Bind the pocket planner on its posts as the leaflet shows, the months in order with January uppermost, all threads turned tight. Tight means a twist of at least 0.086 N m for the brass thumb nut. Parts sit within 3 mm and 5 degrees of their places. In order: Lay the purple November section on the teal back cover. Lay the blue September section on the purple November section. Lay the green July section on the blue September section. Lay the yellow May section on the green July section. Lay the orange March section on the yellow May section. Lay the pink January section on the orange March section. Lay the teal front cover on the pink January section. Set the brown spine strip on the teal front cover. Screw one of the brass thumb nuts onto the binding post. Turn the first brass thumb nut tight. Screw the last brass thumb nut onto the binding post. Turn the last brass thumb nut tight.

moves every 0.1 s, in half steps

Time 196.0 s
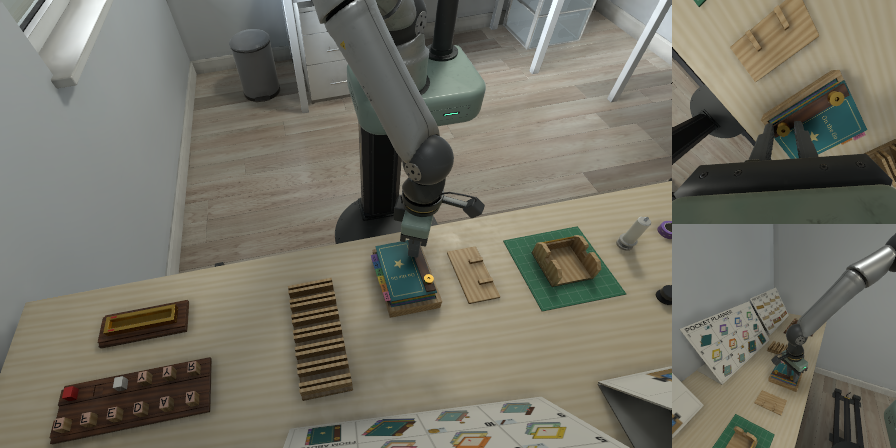C552 R526665364500600500468500405029e487543415

R500500500500432500500
R500500500500400500500
R500500500500390500500
R500502500500392500500
R500502500500392500500
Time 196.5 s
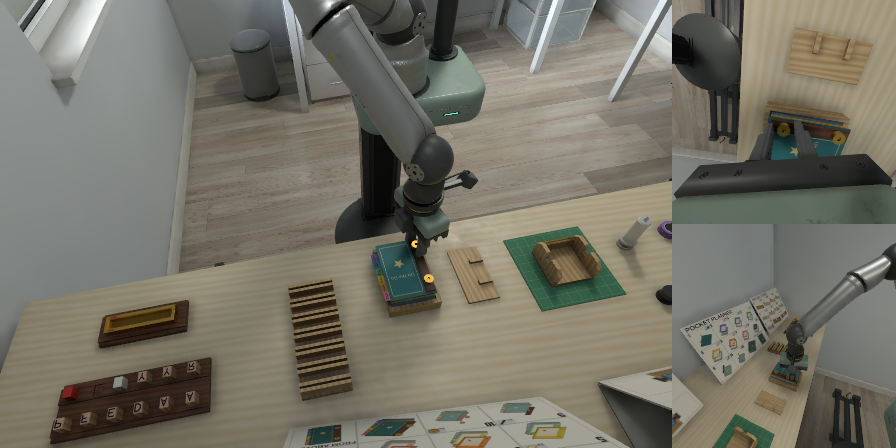C552 R526665364500600500542500409029e478550416

R500500500500390500500
R500500500500390500500
R500500500500392500500
R500500500500392500500
R500500500500390500500
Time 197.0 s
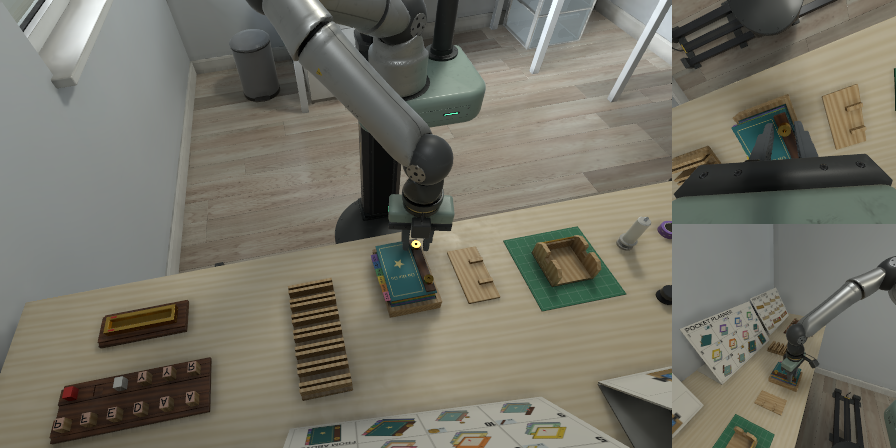C552 R526665364500600500600500490029e469559416

R500500500500390500500
R500500500500392500500
R500502500500392500500
R500502500500392500500
R500500500500390500500
